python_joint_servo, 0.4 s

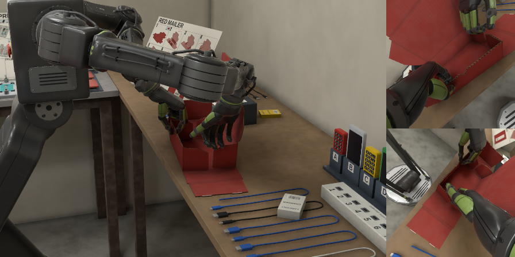R joints 78 39 -95 95 96 -68 -37, 418 -140 880, -12 -33 -94, -6 94 -32, 0, tips 64 96 79, 23 81 105, 5 84 111, -13 78 106, -32 68 91. L joints 73 39 -112 132 18 -78 97, 359 84 860, 2 -1 -100, -98 21 -2, 0, tips 16 -44 121, 20 -56 123, 5 -55 123, -10 -43 56, -22 -42 51. Torso joints 458. Base. Camera -49 -1480 1471, 27 90 -35, 96 -29 -1
right.servo_j([1.358, 0.686, -1.663, 1.665, 1.683, -1.182, -0.647])
right.gripper.move(0.000)
right.move_thumb(0.064, 0.096, 0.079)
right.move_index(0.023, 0.081, 0.105)
right.move_middle(0.005, 0.084, 0.111)
right.move_ring(-0.013, 0.078, 0.106)
right.move_little(-0.032, 0.068, 0.091)
left.servo_j([1.279, 0.675, -1.954, 2.303, 0.322, -1.355, 1.699])
left.gripper.move(0.000)
left.move_thumb(0.016, -0.044, 0.121)
left.move_index(0.020, -0.056, 0.123)
left.move_middle(0.005, -0.055, 0.123)
left.move_ring(-0.010, -0.043, 0.056)
left.move_little(-0.022, -0.042, 0.051)
torso.move(0.458)
base.move(0.000, 0.000, 0.000)

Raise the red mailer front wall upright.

right.servo_j([1.356, 0.729, -1.712, 1.809, 1.512, -1.086, -0.521])
right.move_ring(-0.013, 0.079, 0.106)
right.move_little(-0.032, 0.069, 0.091)
left.servo_j([1.279, 0.676, -1.956, 2.297, 0.326, -1.349, 1.696])
left.move_thumb(0.018, -0.072, 0.105)
left.move_index(0.020, -0.040, 0.115)
left.move_middle(0.005, -0.041, 0.115)
left.move_ring(-0.011, -0.043, 0.056)
